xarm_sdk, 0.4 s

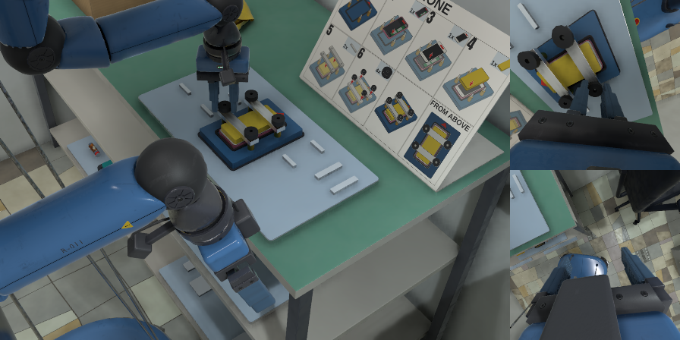R 369 -149 1025, 36 9 -93, 28 -96 2, 94. L 369 339 898, 0 0 -100, -99 15 0, 26. Base. Camera 324 -647 1723, 8 69 -72, 100 -10 1
right.set_servo_cartesian([368.9, -149.0, 1024.9, 178.9, -21.9, 16.4])
right.set_gripper_position(850)
left.set_servo_cartesian([369.2, 339.2, 898.0, -179.9, 0.3, -98.9])
left.set_gripper_position(235)
base.move(0.0, 0.0, 0.0)

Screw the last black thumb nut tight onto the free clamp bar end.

right.set_servo_cartesian([368.8, -149.2, 1024.9, 178.9, -21.9, 16.4])
left.set_servo_cartesian([368.6, 338.6, 897.7, -180.4, 0.2, -153.8])
left.set_gripper_position(182)
base.move(0.0, 0.2, 0.0)
